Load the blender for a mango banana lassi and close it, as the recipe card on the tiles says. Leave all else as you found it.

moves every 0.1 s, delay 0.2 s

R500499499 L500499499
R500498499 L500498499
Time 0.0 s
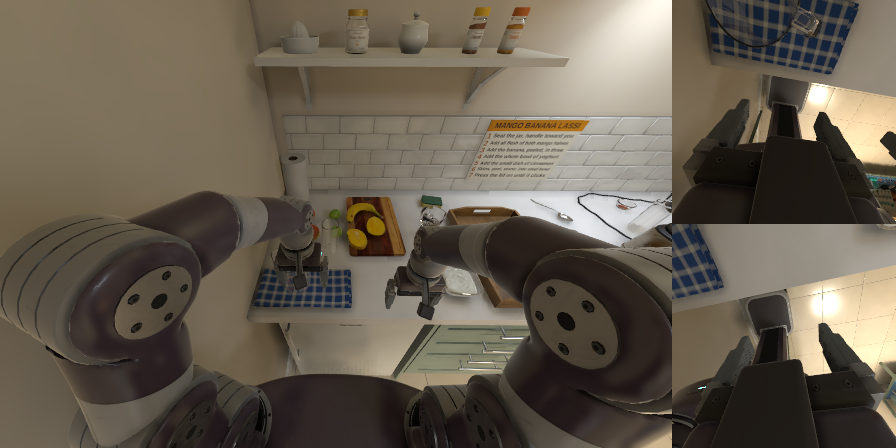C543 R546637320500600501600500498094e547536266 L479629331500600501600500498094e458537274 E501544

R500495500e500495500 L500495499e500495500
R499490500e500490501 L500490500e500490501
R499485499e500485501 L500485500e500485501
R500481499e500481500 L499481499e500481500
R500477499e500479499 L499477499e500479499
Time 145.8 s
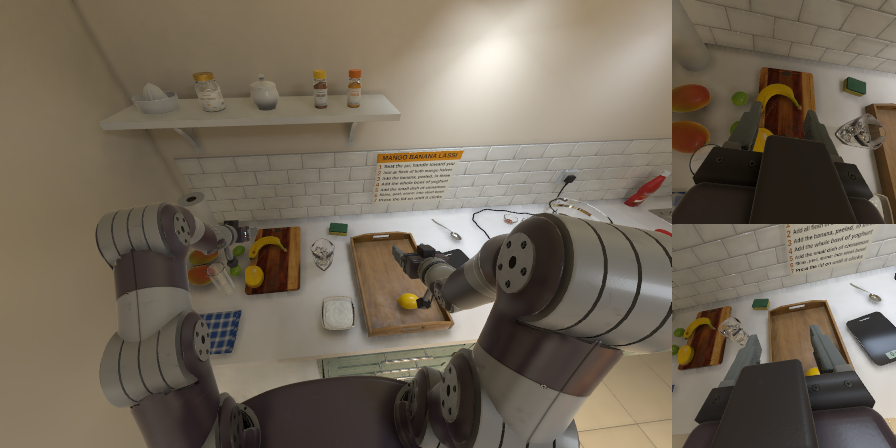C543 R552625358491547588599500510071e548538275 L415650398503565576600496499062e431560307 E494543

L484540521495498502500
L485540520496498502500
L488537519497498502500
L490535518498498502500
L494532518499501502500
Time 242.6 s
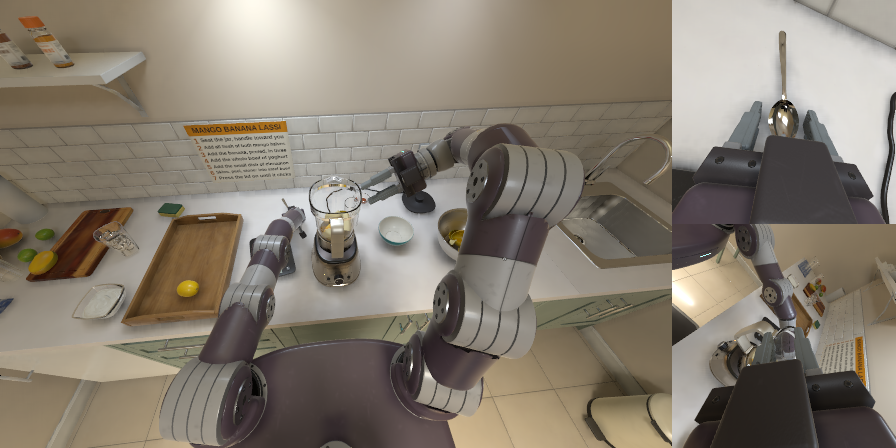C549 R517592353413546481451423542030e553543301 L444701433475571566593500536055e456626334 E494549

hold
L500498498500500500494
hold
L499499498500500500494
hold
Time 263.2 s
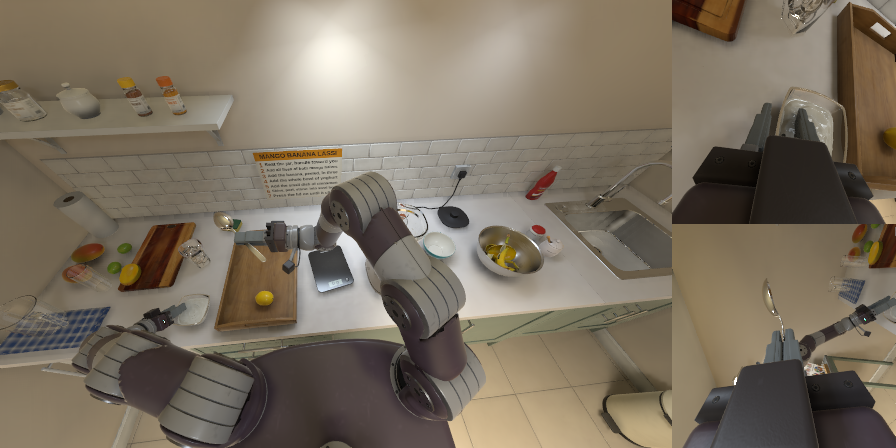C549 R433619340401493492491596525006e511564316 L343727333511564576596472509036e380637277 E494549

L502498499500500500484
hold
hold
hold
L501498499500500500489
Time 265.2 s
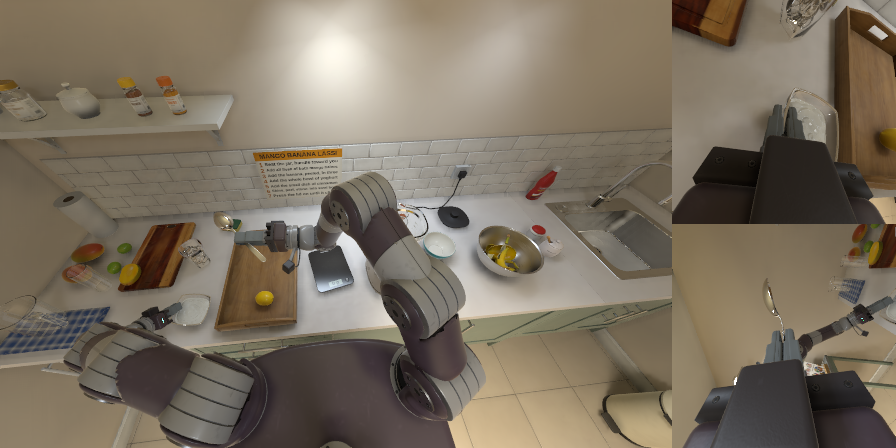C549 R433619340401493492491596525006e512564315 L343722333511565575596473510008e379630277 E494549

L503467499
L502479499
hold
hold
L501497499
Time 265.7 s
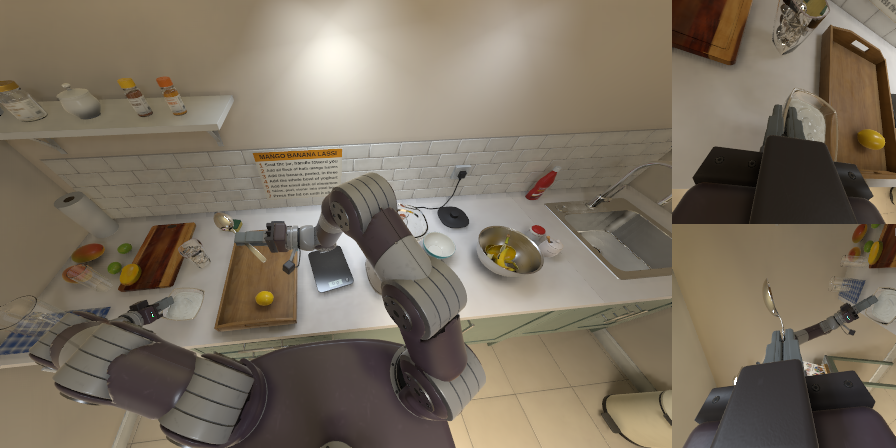C549 R433619340401493492491596525006e511565316 L343708332511565575596473510008e379616277 E494549

hold
L503497498501500499500
L503497498
hold
hold
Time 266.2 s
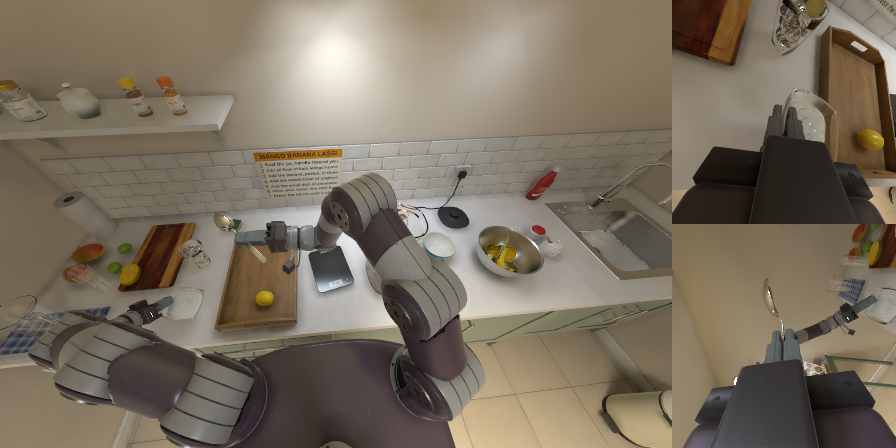C549 R433619340401493492491596525006e512565315 L344708332511564576596472509008e379616277 E494549

hold
hold
hold
hold
hold
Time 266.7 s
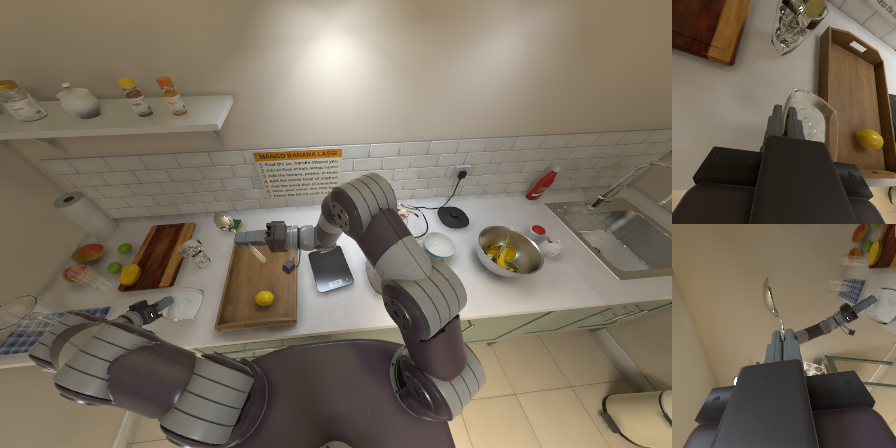C549 R433619340401493492491596525006e512565315 L344708332511564576596472509008e379616277 E494549

hold
hold
L503490499501499492500
L504480500502498485500
L504469503501499484500
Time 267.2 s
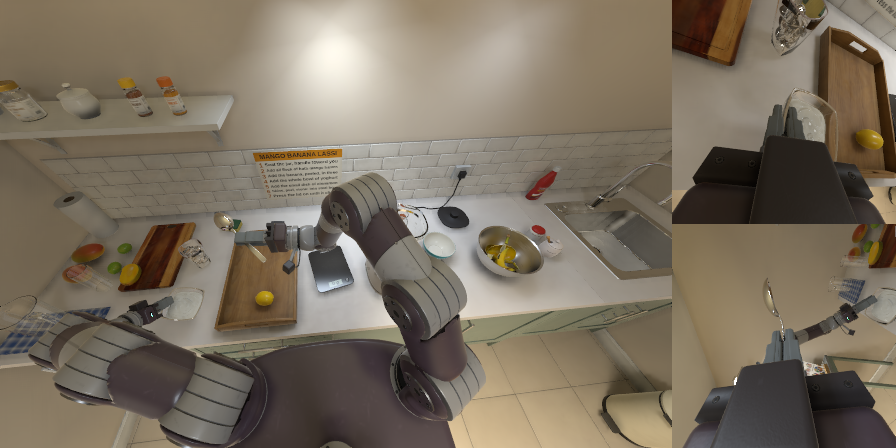C549 R433619340401493492491596525006e512565315 L344708332511564576596472509008e379616277 E494549

L506461508500502487500
L506455516501505493500
L506452523501507499500
L508452527500507500500
L510453529500507499500
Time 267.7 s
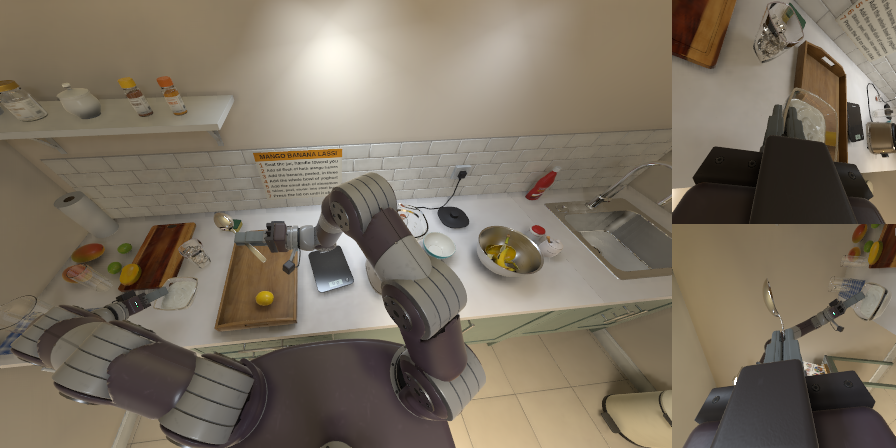C549 R433619340401493492491596525006e512565316 L346690338528559576587452506008e378605280 E494549

L510453529501507499500
L511454528501506499500
L512454527501506499500
L513453527501506500500
L515455526501505500500
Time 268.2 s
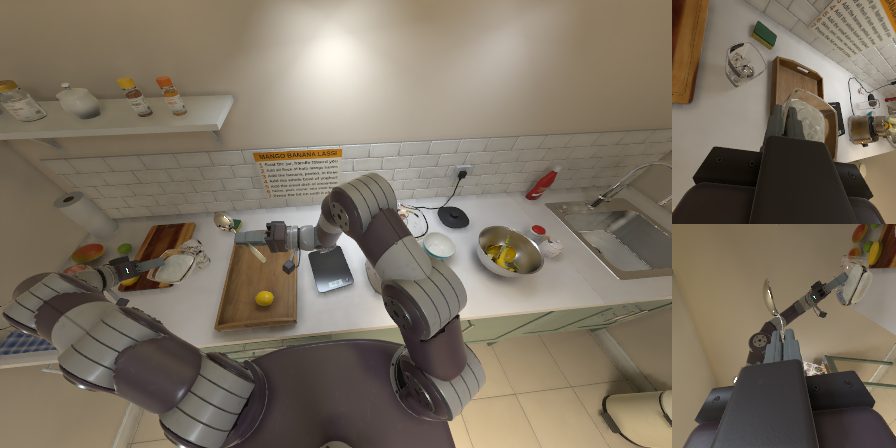C549 R433619340401493492491596525006e512565315 L349668352536560572588452496008e382595287 E494549

L516454526501504499500
L517454525500504499500
L518454525500505499500
L519453524501504499500
L518457521502503499500
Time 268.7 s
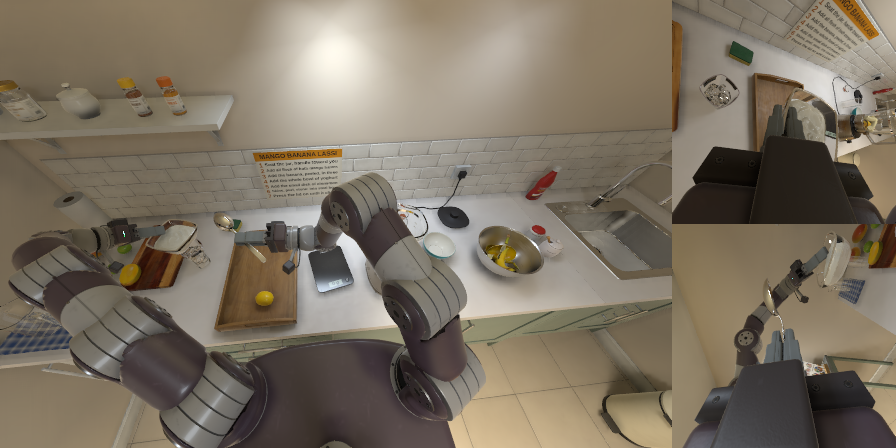C549 R433619340401493492491596525006e511565315 L356644368542560568587452488008e388586294 E494549

L513472512
hold
hold
hold
hold
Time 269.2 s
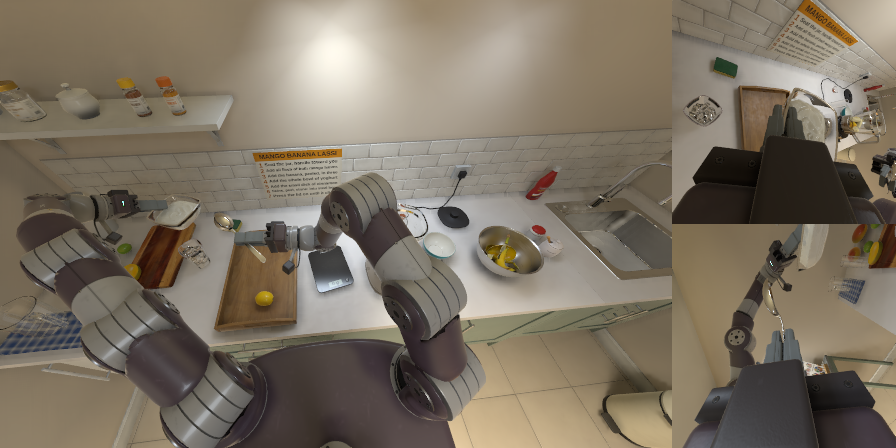C549 R433619339401493492491596525006e511565315 L362628377546559566586452483008e391582298 E494549

hold
L504497498
hold
L503497497
hold
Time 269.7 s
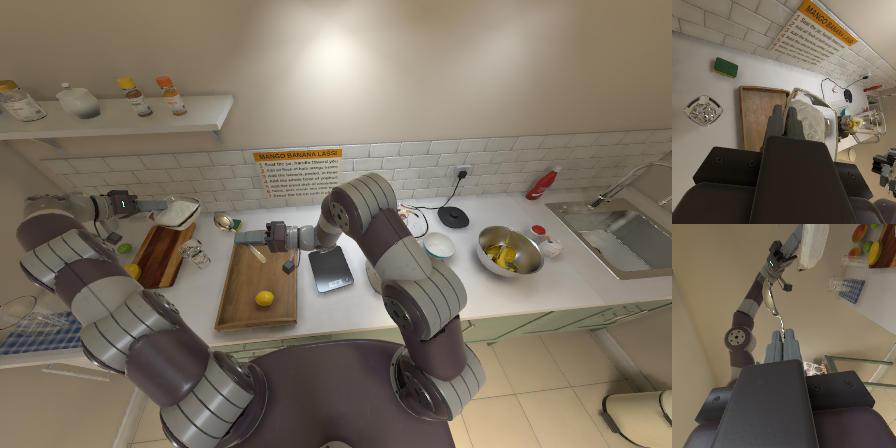C549 R433619340401493492491596525006e511565315 L362628377546559567586452483008e392582299 E494549

hold
hold
B500499500
L503497498 B500494500
B500487500
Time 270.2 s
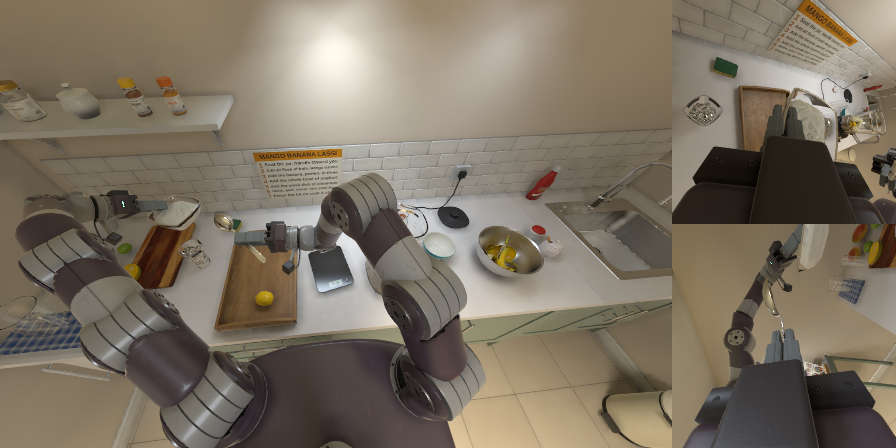C549 R433619340401493492491596525006e511565315 L362628377546559567586452483008e392581299 E494549

B500480500
B500474500
B500467499
B500461499
B500455500
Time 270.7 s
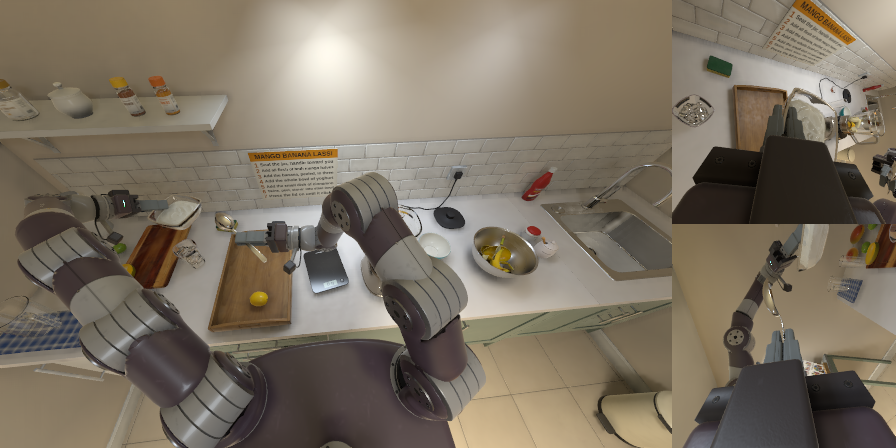C549 R434619340401493492491596525006e513565315 L363628377546559567586452483008e394580299 E494549

B500451500
B500445499
B499442499
B499437499
B500434499
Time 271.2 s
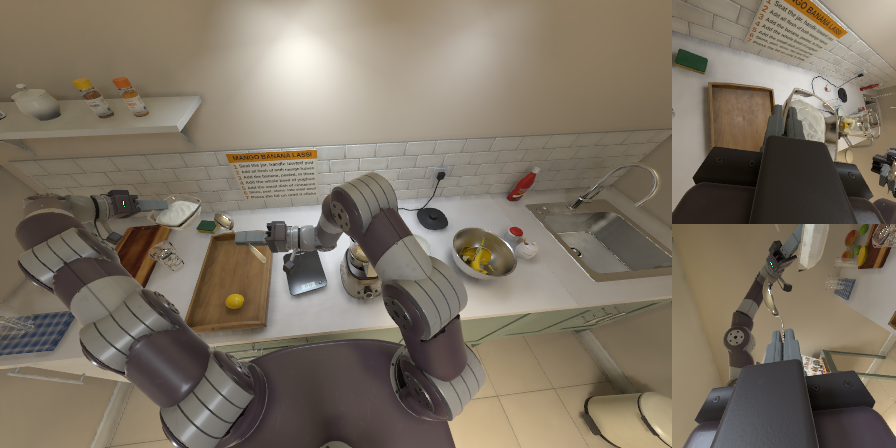C549 R434619340401493492491596525006e512565315 L363628377546559567586452483008e393581299 E494549

B500432499
B500430499
B500429499
B500429499
B500429499
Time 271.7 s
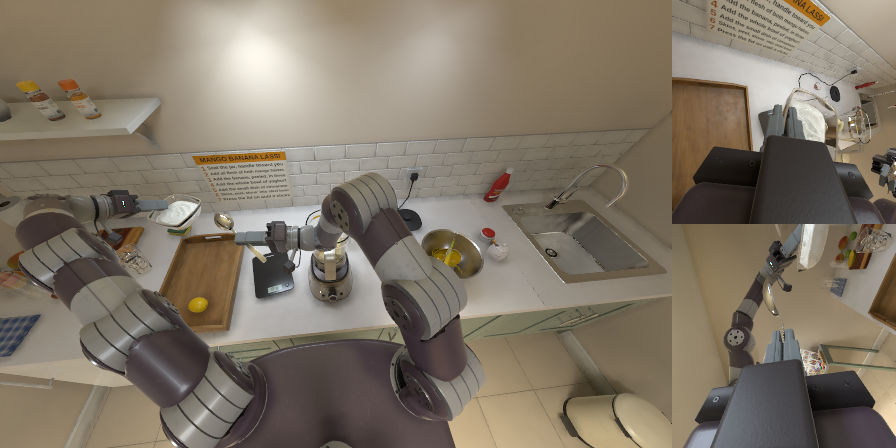C549 R433619340401493492491596525006e515565315 L363628377546559567586452483008e396581299 E494549

B499429499
B499430499
B500433499
B500435499
B500438500
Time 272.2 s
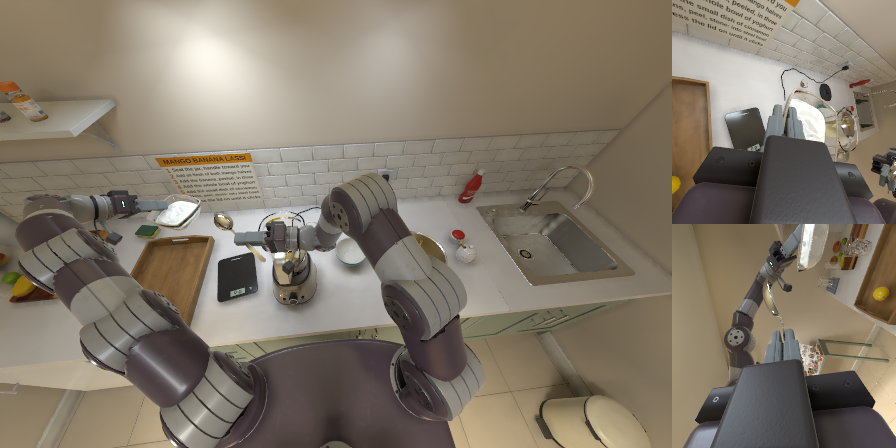C549 R433619340401493492491596525006e514565315 L362628377546559567586452483008e395581299 E494549

B500443500
B500446499
B500452499
B500457499
B500462500
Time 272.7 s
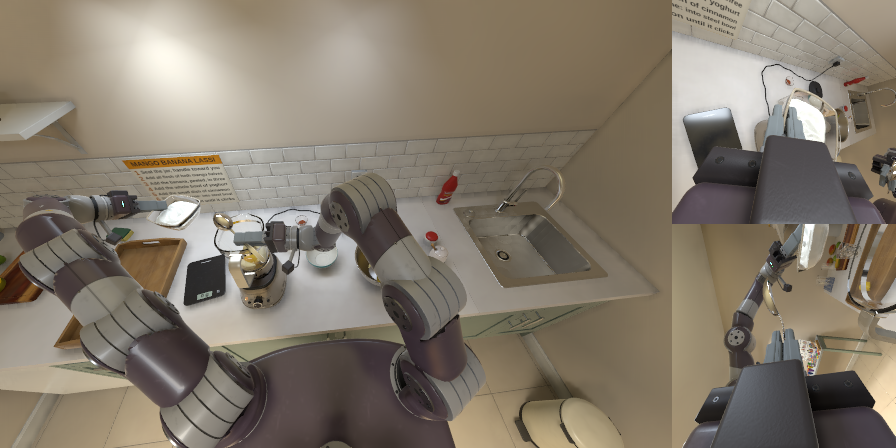C549 R433619339401493492491596525006e510565315 L362628377546559567586452483008e391582298 E494549

B500469500
B500475500
B500482500
B500488500
hold
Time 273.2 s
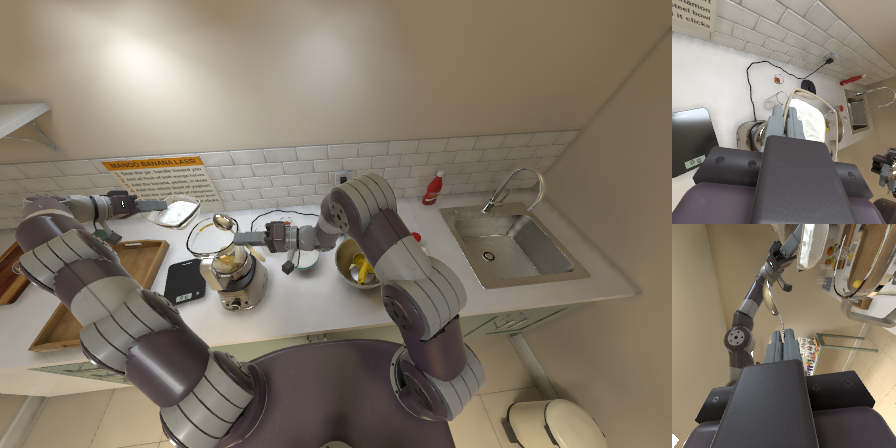C549 R433619339401492492491596525006e510565315 L362628377546559567586452483008e390582298 E494549

hold
hold
hold
hold
hold
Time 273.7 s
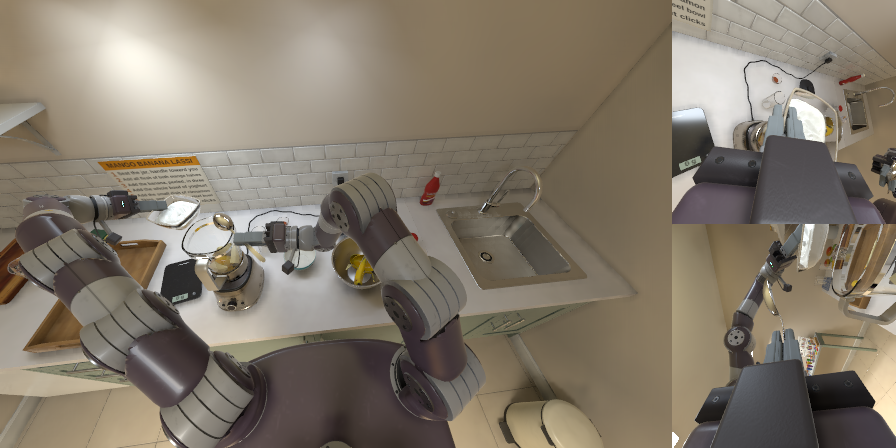C549 R433619340401493492491596525006e511565315 L362628377546559567586452483008e392582298 E494549

hold
hold
hold
E501499
E516497
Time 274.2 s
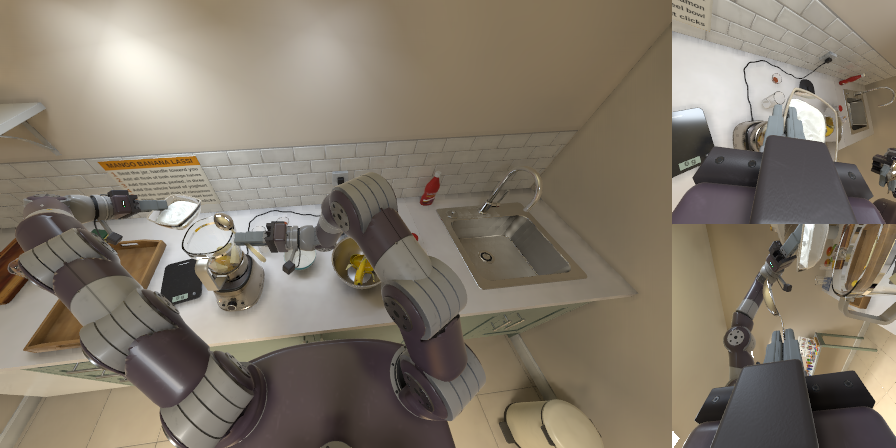C549 R433619340401493492491596525006e511565315 L362628377546559567586452483008e391581298 E494549

E544492
E578486
E606481
E618479
E612481
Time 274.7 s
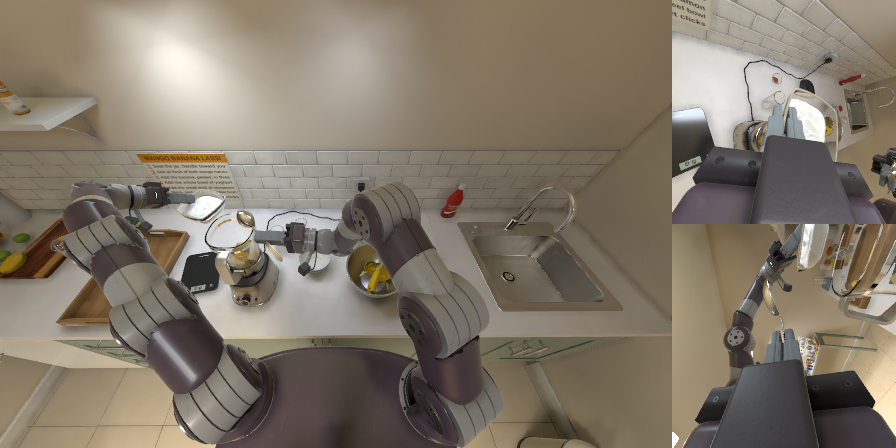C547 R458620351401493513496596527006e529565310 L396629402559559555581452465008e408582319 E507547

E588485
E553491
hold
hold
hold
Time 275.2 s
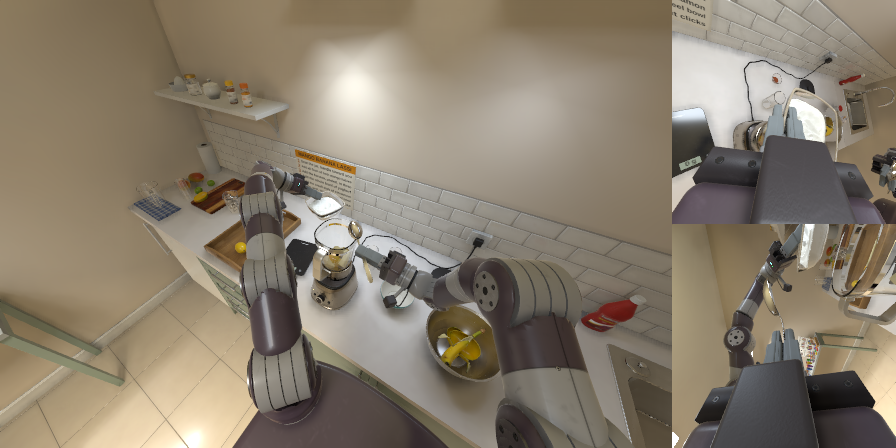C542 R519621355419493559509596525006e563567286 L490630430578559521555452431008e461584351 E535542

hold
hold
hold
L501493498506501504500
L501490498512502508500
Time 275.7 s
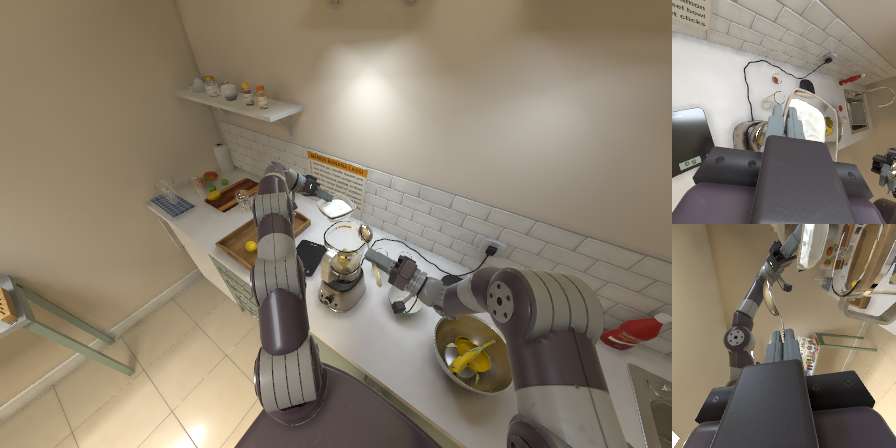C542 R522622355420493560510596525006e564567285 L493630430578559520553452430008e463584352 E536542

L502488497513503509500
L504488496513504508500
L504490496513504508500
L504491496513505508500
L505491495514505508500
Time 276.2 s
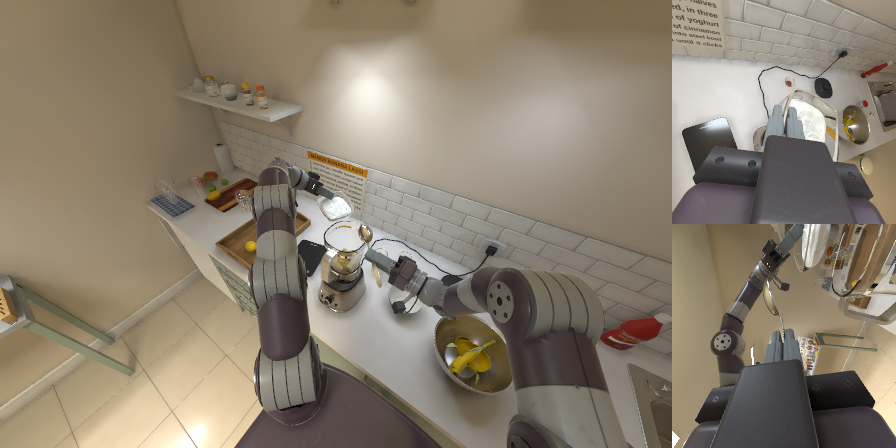C542 R522622355420493560510596525006e564567285 L494627430571564529555475420008e466574347 E536542

L506492494514505508500
L507492492514505507500
L507493492514505507500
L507493491514505507500
L508492491514506506500
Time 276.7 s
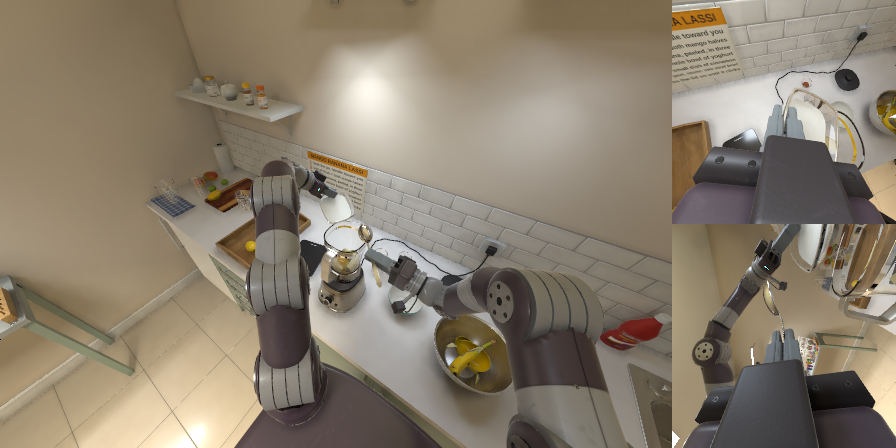C542 R522622355420493560510596525006e564567285 L497624429564565541549507413008e470565339 E536542

L509491490515507506500
L509491489515506506500
L509492487514506505500
L509491486514507505500
L508490486515507504500
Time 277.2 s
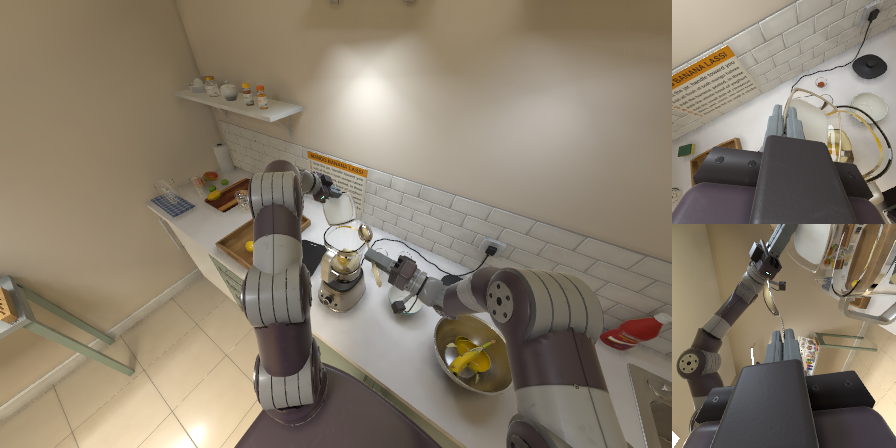C542 R522622355420493560510596525006e564567285 L502621425561559552536538415007e474558331 E536542

L508489486515507504500
L508490485515507504500
L508490484516508503500
L507492483516508503500
L506493482515507503500
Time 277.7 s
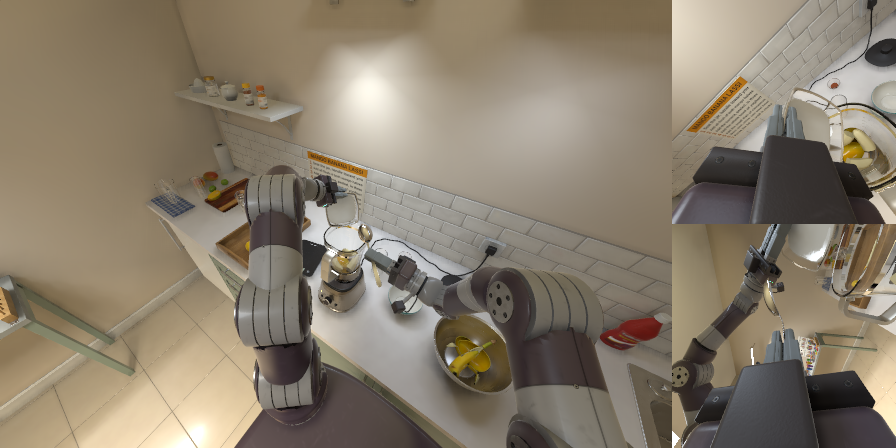C542 R521622355420493560510596525006e564567285 L506617419564548560522564426007e475555323 E536542

L505493482515507502500
L504494482516508501500
L504496482516508501500
L503497482516508501500
L502497482516508500500
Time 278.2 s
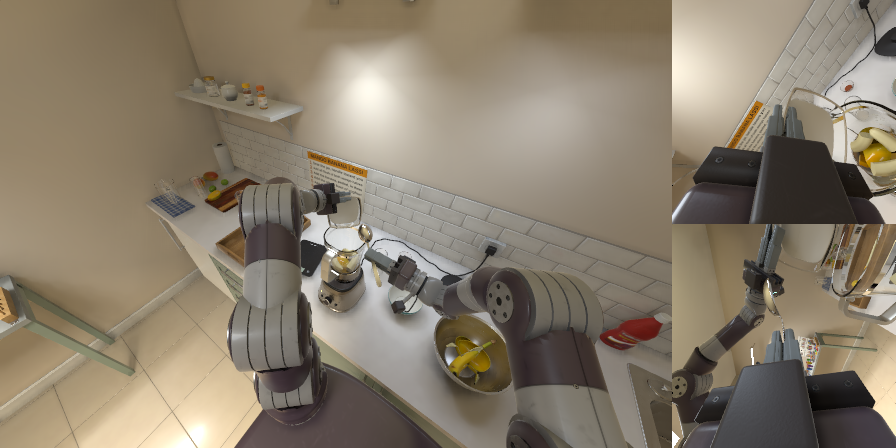C542 R521622355420493560510596525006e564567285 L509614411571532563510584447007e475556317 E536542

L502498482516508499500
L501499482516508499500
L500501482516508499500
L499502482516508498500
L498502483516508498500
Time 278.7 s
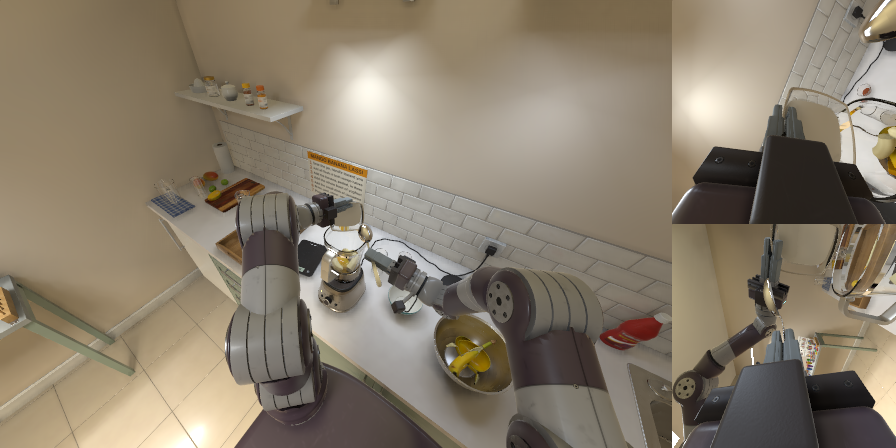C542 R522622355420493560510596525006e564567285 L510614401580511559504597476008e472561317 E536542

L497503484516508497500
L497504484514508497500
L498502489509505498500
hold
hold
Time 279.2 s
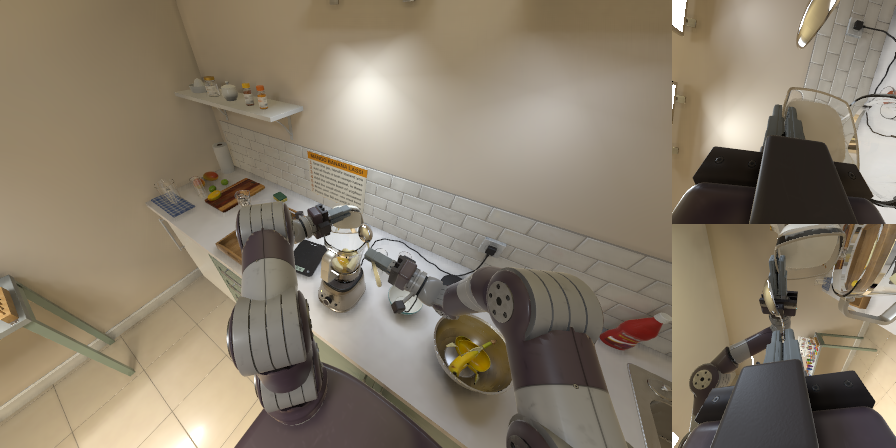C542 R522622355420493560510596525006e564567285 L509616393588493547507600503008e469569321 E536542

L501497497501500500500
L501497498502500500500
hold
hold
hold
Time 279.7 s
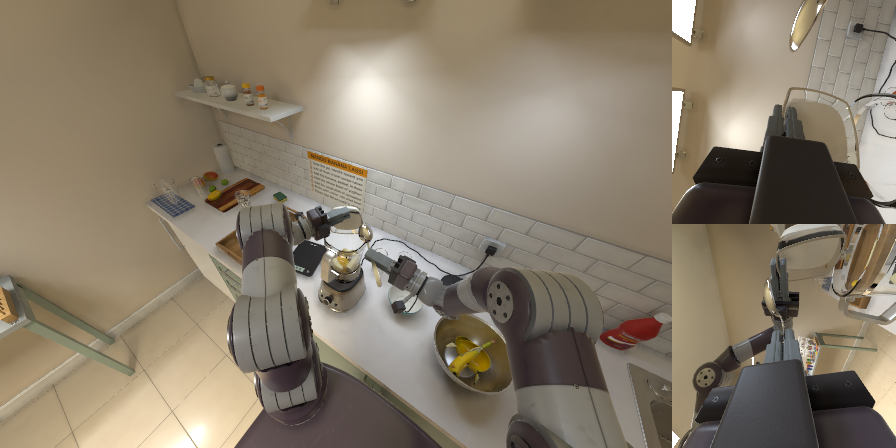C542 R522622355420493560510596525006e564567285 L509616393588492547507600504008e469569322 E536542

hold
hold
hold
hold
hold
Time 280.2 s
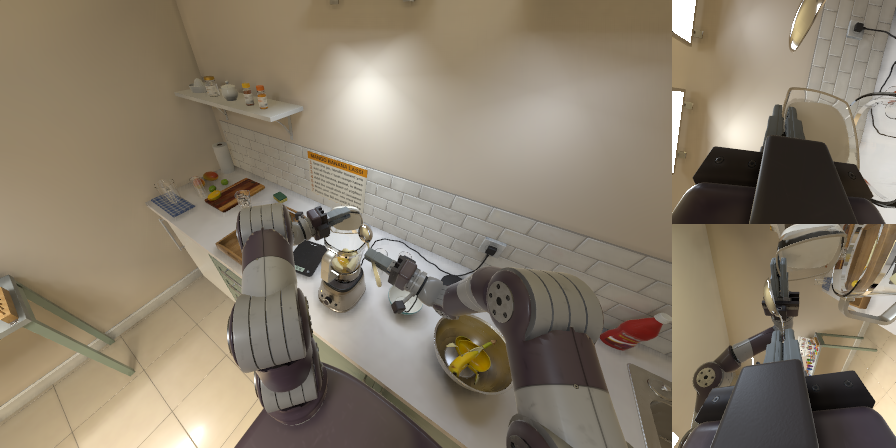C542 R522622355420493560510596525006e564567285 L509616393588492547507600504008e469569321 E536542

R493504503500503501500 L501498498505502500500
R486510508500505501500 L501498499508503501500
R482512511501506501500 L501498500508503501500
R482512511501506502500 L501498499508503500500
R483511510500506502500 L501498498508504501500
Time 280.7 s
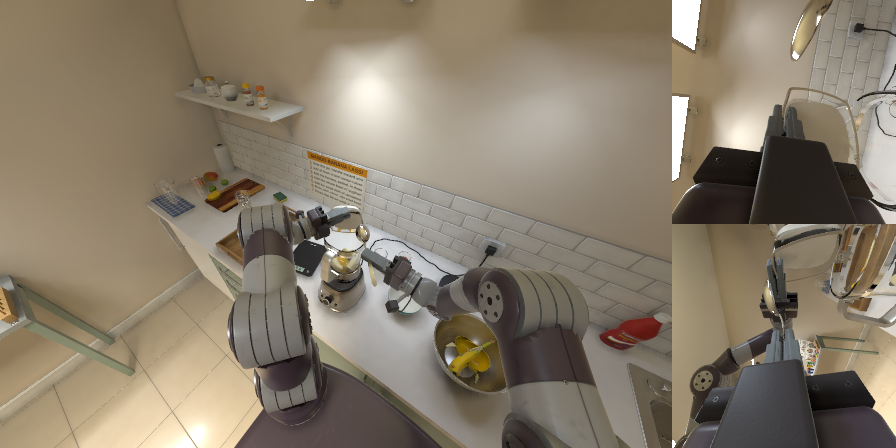C542 R518624358423492563510596524006e561569287 L509616394589490544506599510008e468570323 E536542

R484511509500506502500 L502497498508504501500
R483511509501507502500 L502496499508503501500
R483511509501507501500 L502497499508503501500
R483511509500506501500 L501498499508504501500
R484511509500506501500 L501498499507504500500
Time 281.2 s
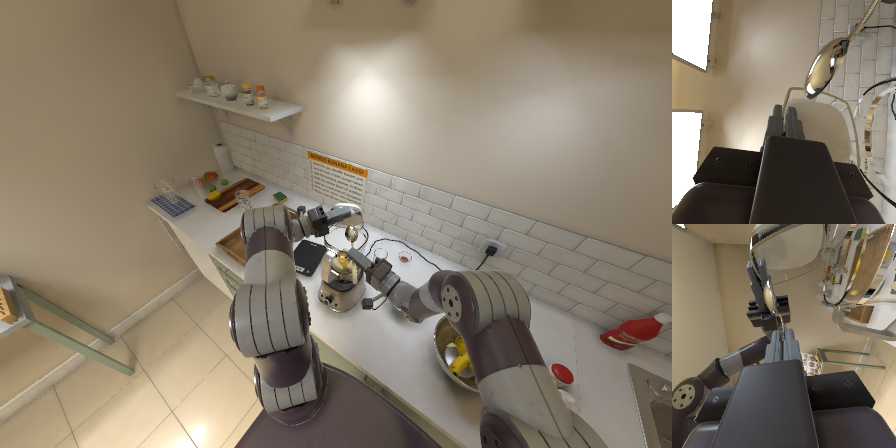C542 R509631364431489571509597524006e552577291 L510616394592487536505597523008e468574326 E536542

R491507505500504501500 L500498498505502500500
hold
hold
hold
hold
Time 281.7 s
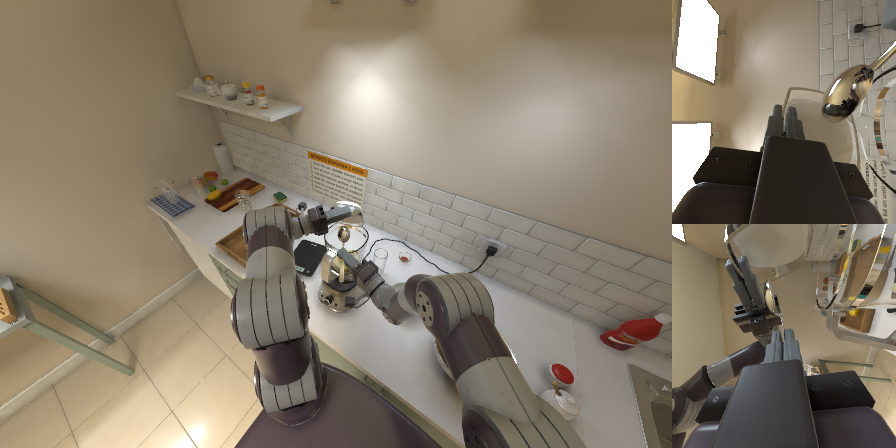C542 R503635369437488576509597523006e545582293 L510616394594485530505595531008e468576328 E536542

hold
R499499499 L500498500
R499498500 L500497500
L500497498
hold
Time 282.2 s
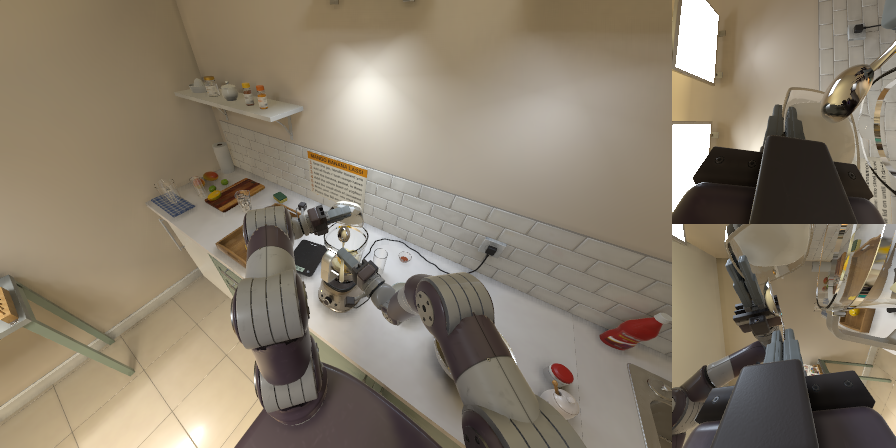C542 R503635369437488576509597523006e545582294 L510616395594485530505595531008e467576329 E536542

hold
hold
hold
R500499498
hold
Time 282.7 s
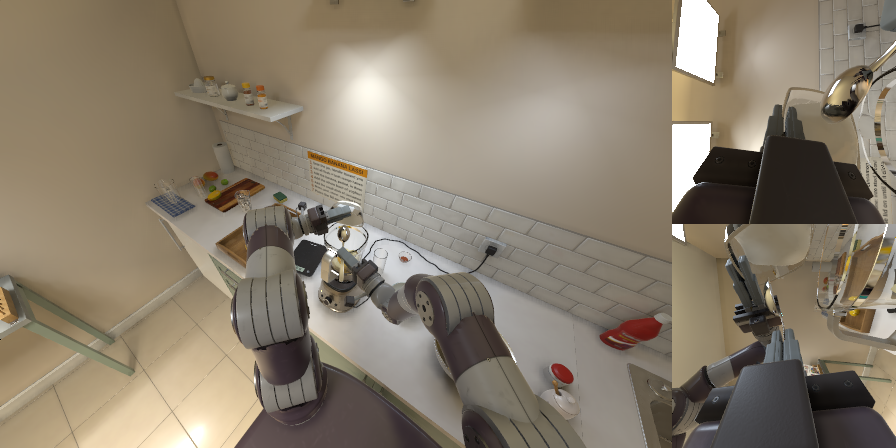C542 R503635369437488576509597523006e545582294 L510616395594485530505595531008e467576329 E536542

hold
hold
hold
hold
hold
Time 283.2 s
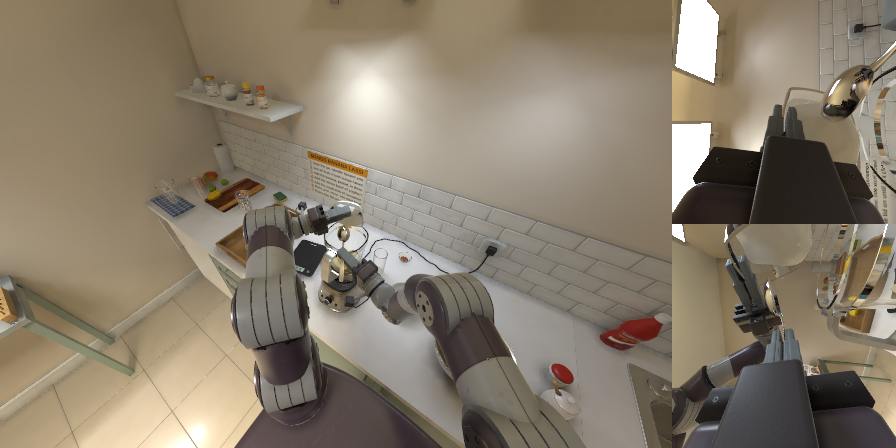C542 R503635369437488576509597523006e545582293 L510616395594485530505595531008e467576329 E536542

hold
hold
hold
hold
hold
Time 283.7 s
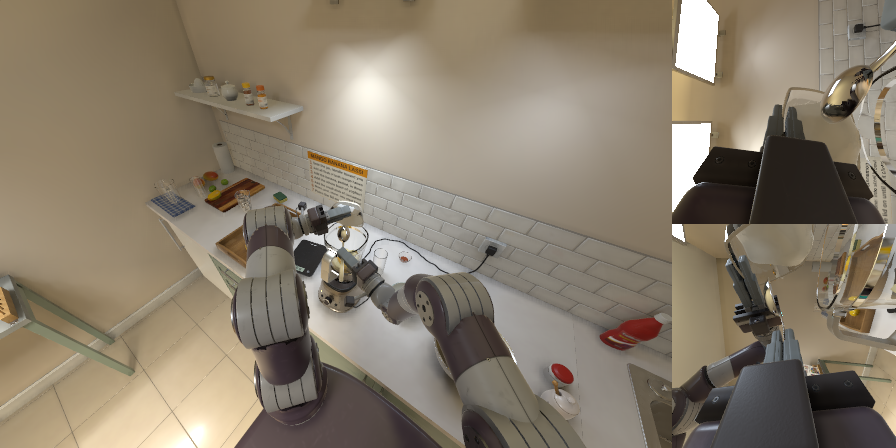C542 R503635369437488576509597523006e545582293 L510616395594485530505595531008e467576329 E536542

hold
hold
hold
hold
hold
